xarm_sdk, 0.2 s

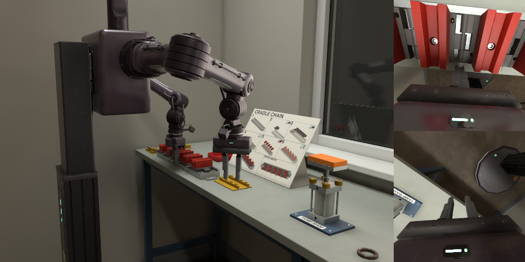R 284 -371 139, 0 0 -100, -70 72 0, 26. L 362 208 38, 0 1 -100, 1 -100 -1, 0. Base. Camera -330 -1289 471, 47 87 -17, 88 -47 0
right.set_servo_cartesian([284.0, -370.9, 139.2, 180.0, 0.0, -135.8])
right.set_gripper_position(203)
left.set_servo_cartesian([362.3, 207.6, 38.0, -179.6, 0.2, 0.4])
left.set_gripper_position(0)
base.move(0.0, 0.0, 0.0)

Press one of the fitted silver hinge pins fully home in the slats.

right.set_servo_cartesian([284.2, -370.9, 139.2, 180.0, 0.0, -135.8])
left.set_servo_cartesian([361.6, 207.3, 38.5, -179.6, -0.2, 0.5])
base.move(0.1, 0.0, 0.0)
